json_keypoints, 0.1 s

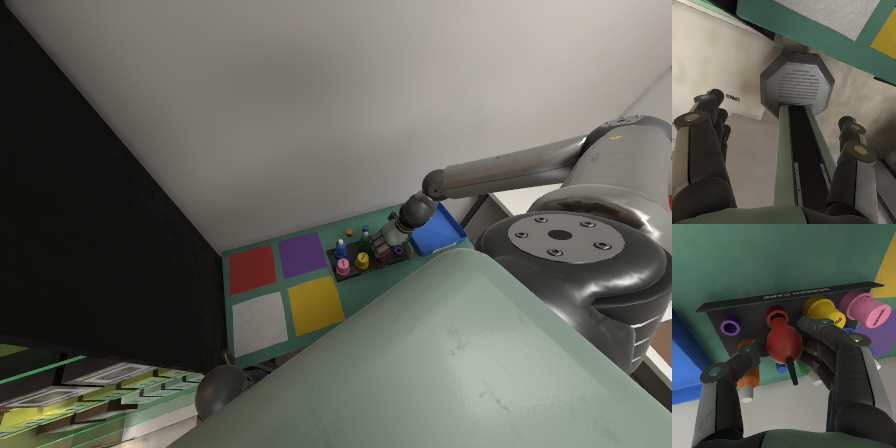R 357 -404 92, 17 15 -97, 24 95 19, 39, tips 0 -28 145, 23 25 146, 0 28 147, -23 25 146. L 211 105 102, 0 0 -100, 0 -100 0, 126, tips 0 76 145, 23 -74 147, 0 -74 147, -23 -74 147. Base. Camera 107 -47 805, 48 -32 -82, -55 -83 0
{"right": {"points": [335.8, -422.5, 209.0, 349.8, -431.9, 86.6, 363.8, -376.1, 98.0], "thumb": [0.0, -28.2, 145.2], "index": [23.0, 24.6, 146.5], "middle": [0.0, 28.1, 146.7], "ring": [-23.0, 24.6, 146.5]}, "left": {"points": [210.9, 105.0, 221.9, 211.0, 32.3, 101.7, 211.0, 178.4, 102.1], "thumb": [0.0, 75.7, 144.9], "index": [23.0, -74.1, 146.5], "middle": [0.0, -74.1, 146.5], "ring": [-23.0, -74.1, 146.5]}, "base": [0.0, 0.0, 0.000]}

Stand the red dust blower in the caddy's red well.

{"right": {"points": [335.2, -422.1, 206.9, 349.8, -429.9, 84.9, 362.9, -377.7, 95.5], "thumb": [0.0, -27.1, 145.1], "index": [23.0, 24.2, 146.6], "middle": [0.0, 25.2, 146.7], "ring": [-23.0, 24.2, 146.5]}, "left": {"points": [211.0, 105.1, 221.9, 211.0, 32.2, 101.8, 211.0, 178.3, 102.0]}}
